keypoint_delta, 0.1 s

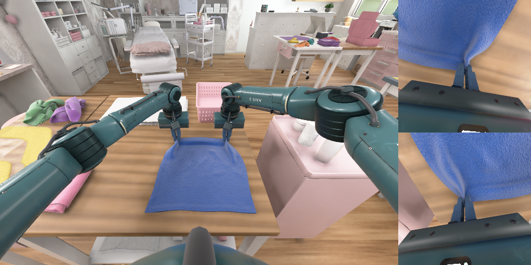R 114 450 497, 1 100 4, -100 1 0, 5. L -93 449 496, 2 100 3, -100 2 -1, 5. Base. Head 0 40. Camera 1278, 0 64 76, 100 0 0

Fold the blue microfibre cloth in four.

R500477473495498516505498516 L498477471505498518496498518 B500500500
